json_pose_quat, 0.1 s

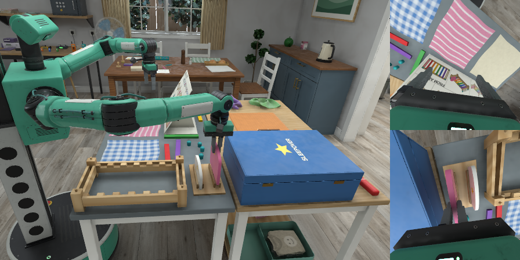R 647 -553 150, 0 -1 -100, -93 36 0, 12. L 576 48 253, 0 0 -100, 0 100 0, 110. Base. Camera 150 -1256 688, 43 77 -47, 88 -47 4
{"right": {"position": [0.647, -0.553, 0.150], "rotation": [0.004, 0.563, -0.826, 0.002], "gripper": 0.012}, "left": {"position": [0.576, 0.048, 0.253], "rotation": [0.001, 0.000, -1.000, -0.001], "gripper": 0.110}, "base": [0.000, 0.000, 0.000]}

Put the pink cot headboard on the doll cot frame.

{"right": {"position": [0.646, -0.552, 0.192], "rotation": [0.005, 0.564, -0.826, 0.001], "gripper": 0.000}, "left": {"rotation": [0.001, 0.000, -1.000, 0.000]}}
